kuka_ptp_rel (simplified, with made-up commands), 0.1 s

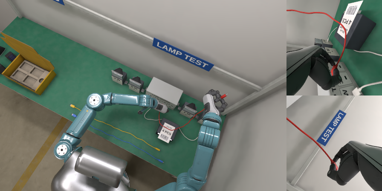R joints 155 25 -79 48 81 -62 -64, 735 -251 562, 86 -43 -27, 45 90 0, 1, tips 18 35 106, 19 57 108, 6 45 64. L joints 117 12 -86 72 83 -52 -27, 705 -44 104, 46 8 -88, -16 99 0, 5, tips 18 -32 106, 18 -60 108, 7 -45 63. Torso joints 87. Base. Camera 284 -94 1289, 32 15 -93, 57 -82 6

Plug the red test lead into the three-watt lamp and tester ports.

R: PTP_REL {A1 -0.07, A2 0.05, A3 -0.03, A4 0.22, A5 -0.10, A6 0.06, A7 0.19}
R: GRIP(0.0)
L: PTP_REL {A1 -0.22, A2 -0.09, A3 0.04, A4 -0.27, A5 0.04, A6 0.19, A7 -0.60}
L: GRIP(0.0)
